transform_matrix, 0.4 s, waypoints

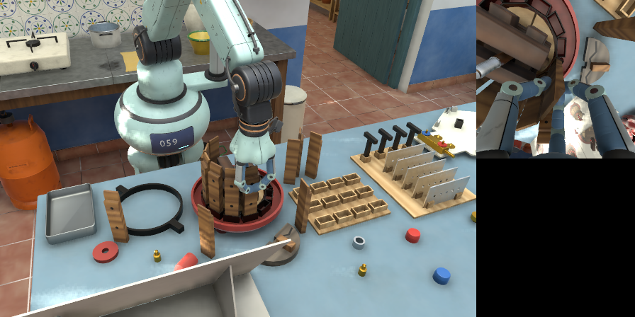R 532 83 136, -3 0 -100, 100 1 -3, 7, tips 0 -15 146, 5 9 143, -5 9 143. Base. Camera 1129 -180 687, -75 29 -59, 36 93 1
matrix: -0.009 1.000 -0.027 0.532 1.000 0.009 0.001 0.083 0.001 -0.027 -1.000 0.136; gripper: 0.007; thumb: 0.000 -0.015 0.146; index: 0.005 0.009 0.143; middle: -0.005 0.009 0.143
base: 0.000 0.000 0.000

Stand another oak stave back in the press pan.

matrix: -0.009 1.000 -0.028 0.532 1.000 0.009 0.001 0.083 0.002 -0.028 -1.000 0.134; gripper: 0.000; thumb: 0.000 -0.014 0.146; index: 0.004 0.009 0.143; middle: -0.004 0.009 0.143
